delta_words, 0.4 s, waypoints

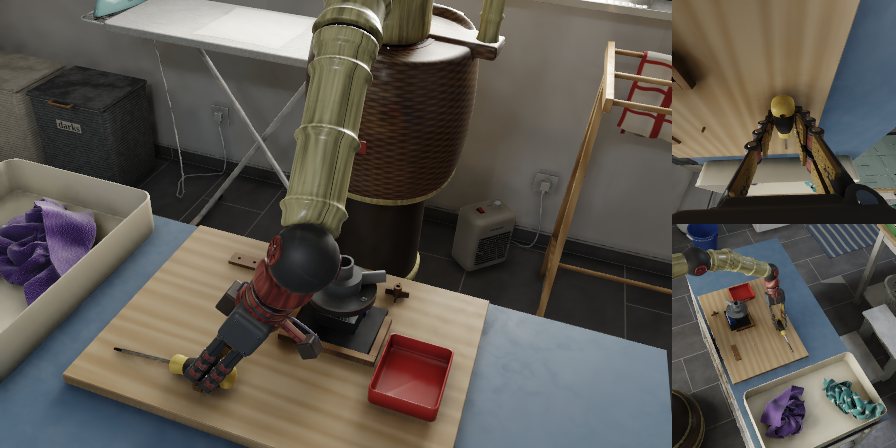R -149 706 620, -48 86 17, -34 0 -94, 31. Camera 759, 2 59 81, 100 -4 0

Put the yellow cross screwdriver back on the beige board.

R down 3 tipright 1 open 20
